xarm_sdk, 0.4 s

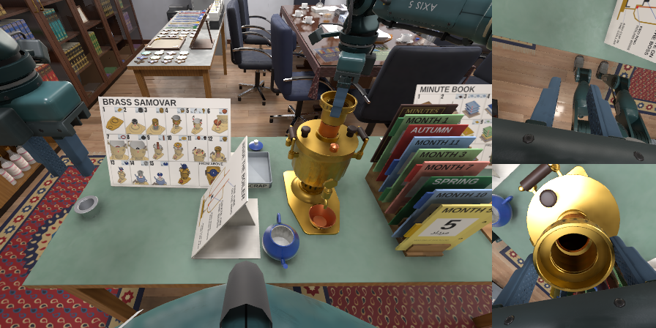R 600 -222 336, 0 -1 -100, 93 -37 0, 83. L 342 258 376, 1 0 -100, 0 -100 0, 32. Base. Head 0 45. Camera 111 0 610, 71 0 -70, 0 -100 0
right.set_servo_cartesian([600.1, -222.1, 336.2, 179.9, 0.7, 68.1])
right.set_gripper_position(640)
left.set_servo_cartesian([341.7, 257.5, 376.3, 179.9, -0.5, 0.0])
left.set_gripper_position(250)
base.move(0.0, 0.0, 0.0)
head.move(0.0, 44.7)

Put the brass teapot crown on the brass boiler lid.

right.set_servo_cartesian([599.8, -221.7, 327.7, 179.8, 0.7, 68.2])
right.set_gripper_position(564)
left.set_servo_cartesian([341.2, 257.3, 376.5, 179.9, -0.5, 0.0])
base.move(0.0, -0.2, 0.0)
head.move(0.2, 44.7)
